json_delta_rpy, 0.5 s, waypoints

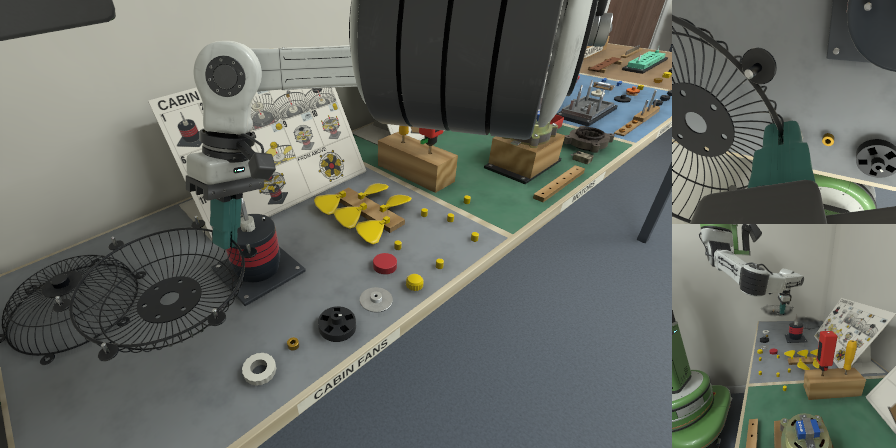R 664 57 167, -6 29 -96, 20 -93 -30, 2. Base. Camera 175 215 531, 65 -48 -59, -63 -78 -7

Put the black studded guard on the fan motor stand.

{"arm": {"position": {"x": -4.0, "y": -102.1, "z": 65.2}, "rotation": {"roll": -0.4, "pitch": 0.4, "yaw": -34.3}, "grip": 0.00}}
